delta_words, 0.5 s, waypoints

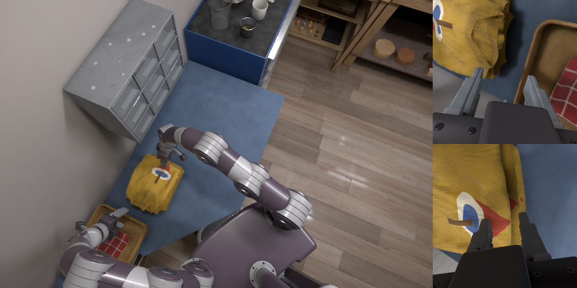R -233 1090 297, -19 95 -24, 38 29 88, 40. L -390 1036 37, 22 88 41, -37 47 -80, 60. Base. Camera 1957, 0 94 33, 100 0 0

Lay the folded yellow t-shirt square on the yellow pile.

R left 3 down 18 near 6 tipaway 2 tipright 1 L right 0 B500500500
